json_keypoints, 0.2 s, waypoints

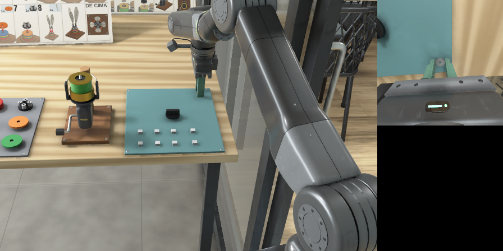R 773 -11 12, 0 0 -100, 98 -20 0, 24. Base. Camera -300 379 734, 76 -25 -60, -29 -96 4
{"arm": {"points": [773.9, -10.8, 132.1, 751.8, -6.2, 12.2, 795.1, -15.1, 12.0]}, "base": [0.0, 0.0, 0.000]}

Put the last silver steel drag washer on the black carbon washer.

{"arm": {"points": [773.6, -10.9, 131.2, 754.8, -7.1, 11.3, 791.3, -14.3, 11.1]}, "base": [0.1, 0.1, 0.000]}
